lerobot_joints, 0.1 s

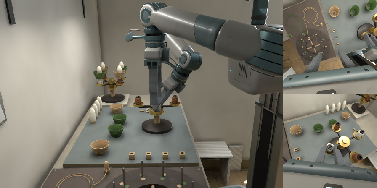R joints 109 -8 -110 104 -92 95 -27, 533 54 170, 41 -40 -82, -70 -71 0, 28. L joints 103 49 -84 100 -78 104 -148, 594 300 295, 0 0 -100, -36 -93 0, 70. Torso joints 741. Base. Camera 760 1056 564, -15 -94 -31, -99 16 -3
{"right_j1.pos": 109.1, "right_j2.pos": -8.1, "right_j3.pos": -110.2, "right_j4.pos": 103.5, "right_j5.pos": -92.5, "right_j6.pos": 95.2, "right_j7.pos": -27.1, "right_grip.pos": 22, "left_j1.pos": 103.3, "left_j2.pos": 48.6, "left_j3.pos": -84.3, "left_j4.pos": 100.0, "left_j5.pos": -78.4, "left_j6.pos": 103.6, "left_j7.pos": -148.0, "left_grip.pos": 54, "t1.pos": 740.9, "forward.pos": 0.0, "left.pos": 0.0, "turn_left.pos": 0.0}

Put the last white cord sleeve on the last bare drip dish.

{"right_j1.pos": 109.0, "right_j2.pos": -8.0, "right_j3.pos": -110.2, "right_j4.pos": 103.6, "right_j5.pos": -92.5, "right_j6.pos": 95.2, "right_j7.pos": -27.1, "right_grip.pos": 32, "left_j1.pos": 103.3, "left_j2.pos": 48.6, "left_j3.pos": -84.3, "left_j4.pos": 100.0, "left_j5.pos": -78.4, "left_j6.pos": 103.6, "left_j7.pos": -148.1, "left_grip.pos": 54, "t1.pos": 740.8, "forward.pos": 0.0, "left.pos": 0.0, "turn_left.pos": 0.0}
